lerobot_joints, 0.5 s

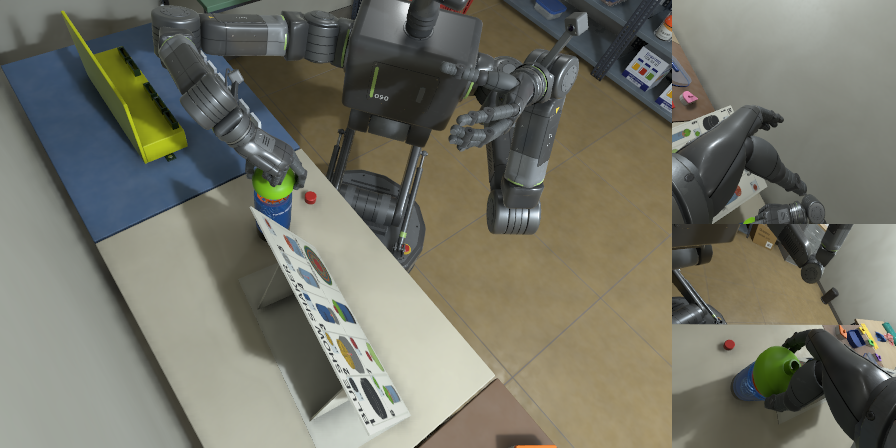R joints 117 57 -89 97 131 -82 -55, 456 -209 980, 0 0 -100, -13 99 0, 80, tips 15 0 124, 23 95 125, 6 95 125, -10 43 56, -22 42 51. L joints 85 12 -8 124 44 -90 113, 466 65 1298, 28 -96 9, -96 -28 -2, 96, tips 15 12 123, 21 -106 124, 4 -106 125, -13 -107 122, -28 -104 102. Torso joints 173. Base. Camera 1007 -27 1723, -54 -4 -84, -24 96 11
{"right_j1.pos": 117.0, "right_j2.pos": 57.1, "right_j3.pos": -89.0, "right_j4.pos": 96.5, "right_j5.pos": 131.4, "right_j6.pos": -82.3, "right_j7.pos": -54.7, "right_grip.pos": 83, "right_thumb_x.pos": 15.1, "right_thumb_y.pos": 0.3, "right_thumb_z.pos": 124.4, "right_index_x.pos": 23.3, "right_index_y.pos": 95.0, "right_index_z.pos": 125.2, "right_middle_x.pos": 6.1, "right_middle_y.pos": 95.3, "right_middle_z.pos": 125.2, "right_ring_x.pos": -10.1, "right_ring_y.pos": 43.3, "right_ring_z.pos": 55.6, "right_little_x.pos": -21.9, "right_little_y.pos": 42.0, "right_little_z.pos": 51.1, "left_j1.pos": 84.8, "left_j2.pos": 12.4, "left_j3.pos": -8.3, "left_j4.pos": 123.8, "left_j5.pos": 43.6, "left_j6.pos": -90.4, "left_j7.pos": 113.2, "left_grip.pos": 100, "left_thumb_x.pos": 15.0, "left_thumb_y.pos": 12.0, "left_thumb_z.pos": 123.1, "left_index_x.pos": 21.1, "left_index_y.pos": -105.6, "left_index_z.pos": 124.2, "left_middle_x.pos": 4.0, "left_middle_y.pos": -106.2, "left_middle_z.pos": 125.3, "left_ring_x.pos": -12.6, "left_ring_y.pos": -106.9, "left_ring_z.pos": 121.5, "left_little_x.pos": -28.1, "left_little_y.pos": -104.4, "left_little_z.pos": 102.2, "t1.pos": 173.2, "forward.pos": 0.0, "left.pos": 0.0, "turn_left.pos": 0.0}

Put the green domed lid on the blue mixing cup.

{"right_j1.pos": 117.4, "right_j2.pos": 54.8, "right_j3.pos": -90.3, "right_j4.pos": 98.8, "right_j5.pos": 125.9, "right_j6.pos": -82.6, "right_j7.pos": -51.2, "right_grip.pos": 68, "right_thumb_x.pos": 16.8, "right_thumb_y.pos": 37.8, "right_thumb_z.pos": 121.2, "right_index_x.pos": 21.3, "right_index_y.pos": 74.2, "right_index_z.pos": 125.3, "right_middle_x.pos": 6.2, "right_middle_y.pos": 75.6, "right_middle_z.pos": 123.9, "right_ring_x.pos": -10.2, "right_ring_y.pos": 43.6, "right_ring_z.pos": 55.4, "right_little_x.pos": -21.5, "right_little_y.pos": 41.8, "right_little_z.pos": 51.4, "left_j1.pos": 84.9, "left_j2.pos": 12.4, "left_j3.pos": -8.3, "left_j4.pos": 123.8, "left_j5.pos": 43.6, "left_j6.pos": -90.4, "left_j7.pos": 113.3, "left_grip.pos": 100, "left_thumb_x.pos": 15.0, "left_thumb_y.pos": 11.9, "left_thumb_z.pos": 123.1, "left_index_x.pos": 21.1, "left_index_y.pos": -105.6, "left_index_z.pos": 124.2, "left_middle_x.pos": 4.0, "left_middle_y.pos": -106.2, "left_middle_z.pos": 125.3, "left_ring_x.pos": -12.6, "left_ring_y.pos": -106.9, "left_ring_z.pos": 121.5, "left_little_x.pos": -28.1, "left_little_y.pos": -104.4, "left_little_z.pos": 102.2, "t1.pos": 172.4, "forward.pos": 0.1, "left.pos": 0.0, "turn_left.pos": 0.0}
